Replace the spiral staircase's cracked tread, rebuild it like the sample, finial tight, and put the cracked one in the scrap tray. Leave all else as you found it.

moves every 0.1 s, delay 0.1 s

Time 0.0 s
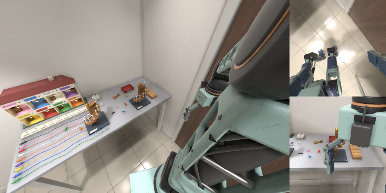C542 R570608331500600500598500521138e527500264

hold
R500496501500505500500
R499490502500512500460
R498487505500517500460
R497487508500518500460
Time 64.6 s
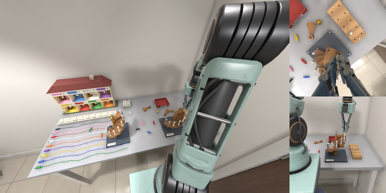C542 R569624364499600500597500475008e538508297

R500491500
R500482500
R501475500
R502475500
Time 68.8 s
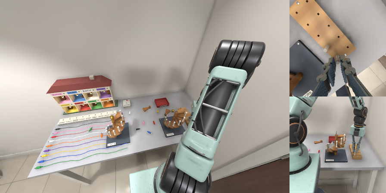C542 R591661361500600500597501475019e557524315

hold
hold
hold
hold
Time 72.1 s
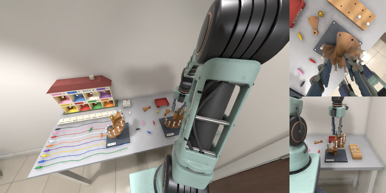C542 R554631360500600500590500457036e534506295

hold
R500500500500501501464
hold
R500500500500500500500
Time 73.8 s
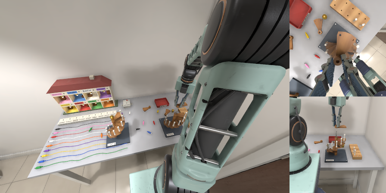C542 R553612361499600500590501457020e531503285

R463486519
R457506522
R456522522
R461531520501501500500
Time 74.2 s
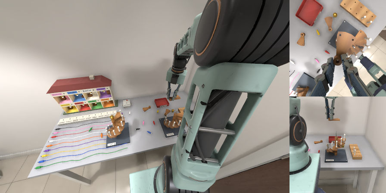C542 R538605369500600499590500456020e528504288

R466538518
R469543516
R474545513
R477547511501501500500
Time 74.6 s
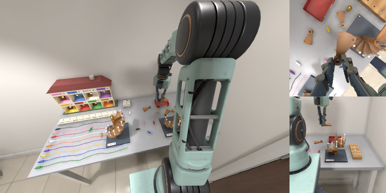C542 R522621376500600499589499455020e525508300

R480550510
R483552509
R487552507
R491552505
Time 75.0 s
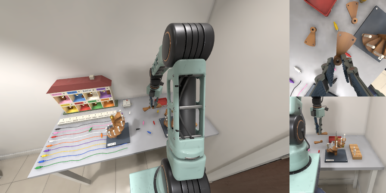C542 R513642381501600499589499454020e521516314

R494550503501501500500
R496545502e498522524
R498533501
R499522500
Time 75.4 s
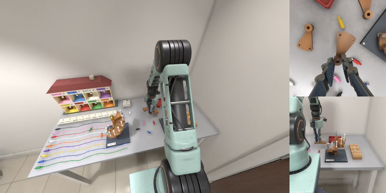C542 R510664382501600500588499453020e519526326

R500511500
R500503500501500500500
hold
hold
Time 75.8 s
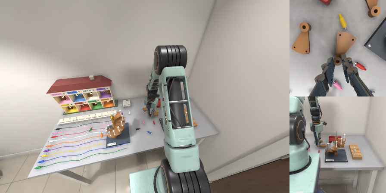C542 R510670382501600500588500453020e518530329

R500504500499500501500
R500508500
R501510501499499501500
R500508501499499501500
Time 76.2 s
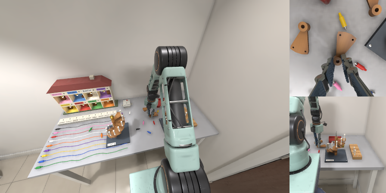C542 R510672382500600500588500453020e519531331

R500505500
hold
hold
R500500499500500500516
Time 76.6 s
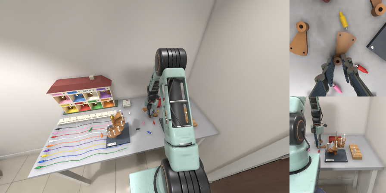C542 R510674383499600499589500454020e520532332

hold
R500499500
hold
hold
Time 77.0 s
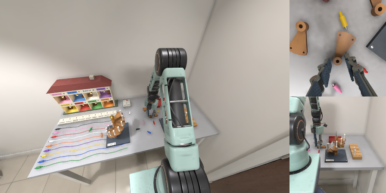C542 R510673382499600499589500454036e520532332

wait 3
R500491500
R500480500500499500500
R502468499500498500500
R505459498500497500488
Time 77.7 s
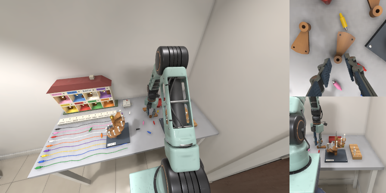C542 R510669382499600499589500454036e520530330

R509452496500497500500
R514451493500497500500
R520451491499497500500
R524454489499496500500
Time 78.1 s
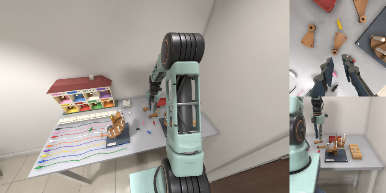C542 R514650381499600500591501458024e523519318

R529458487499496500500
R533462485500497500500
R537467483500497500500
R541472482499496499500
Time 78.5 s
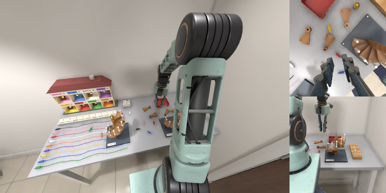C542 R526631375499600500593501463024e528510304

R544478480499496499500
R546483480499496500500
R547489479500497500500
R547495478500497499500
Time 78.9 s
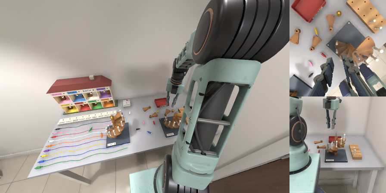C542 R545620367499600500595501469024e532505293

R544501479499497499500
R539505482499497499500
R530508487500497500500
R520507491
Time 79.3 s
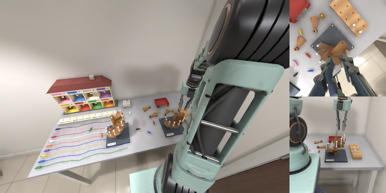C542 R564620359499600500596501474024e536505289

R509504496
R502501499
hold
hold
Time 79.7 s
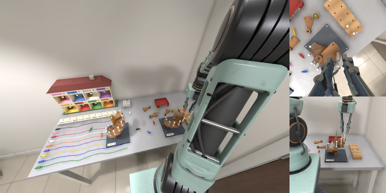C542 R569622356499600500597501475024e538505289

R500507500
R500514500500500499500
R500516500
R499513500
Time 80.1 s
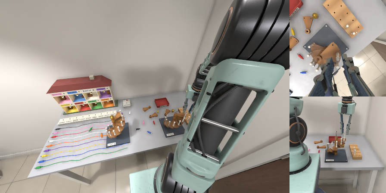C542 R569625356499600500597501475024e538505291

R500508500
hold
R500500500
R500500500500500500476
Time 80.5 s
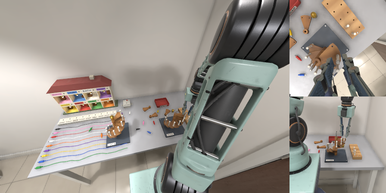C542 R569629356500600500597500475024e539506293

hold
hold
hold
hold
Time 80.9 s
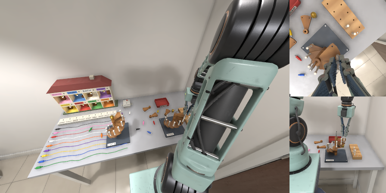C542 R569629356500600500597500475009e539506293

hold
hold
hold
R500491500
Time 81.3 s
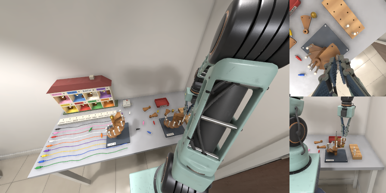C542 R569629356500600500597500475008e539506293

R500482500
R500475501
R502473503
R506481508
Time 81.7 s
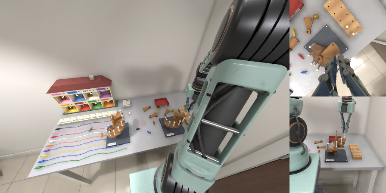C542 R569621357500600500597500475008e537505289

R510492514
R514510520499500500500
R517525523
R518535524
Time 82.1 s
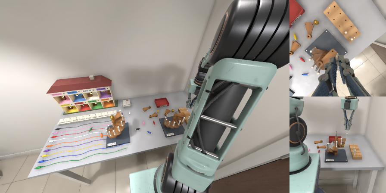C542 R574620363499600499597500475008e539506293

R518540524
R517542523
R517542522
R515539520
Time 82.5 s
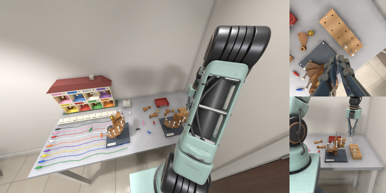C542 R581637373499600498597500475008e547516309

R512534518
R509526513
R506517508
R504508504
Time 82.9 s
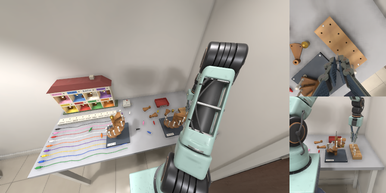C542 R586651380500600499597500475008e553526320

R501502502500500500500
R500500500
hold
hold
hold
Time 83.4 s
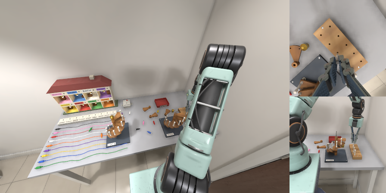C542 R587652381500600499597500475008e554527321

hold
R500500499
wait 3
R500505500
R500510500501500500500
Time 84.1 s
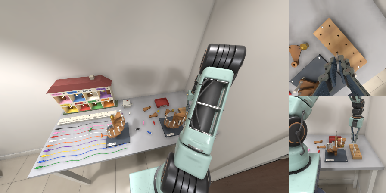C542 R587652381500600499597500475008e554527321

R500511500
R500508500
Re503502500
hold
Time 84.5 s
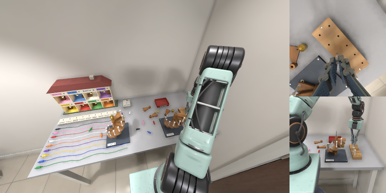C542 R587656381500600500597500475008e555529322

hold
hold
R500504500
R500508500
